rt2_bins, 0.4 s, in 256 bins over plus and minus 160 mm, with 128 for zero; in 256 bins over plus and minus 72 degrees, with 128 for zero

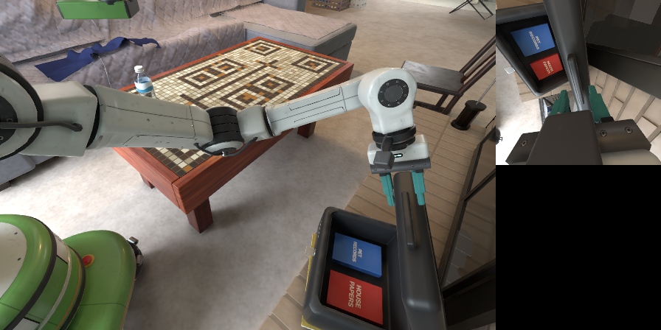R 953 37 691, 34 -43 -84, 79 -35 50, 40. Camera 610 -238 1080, 5 70 -71, 100 -6 1

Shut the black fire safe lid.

0 134 125 115 128 128 128 147
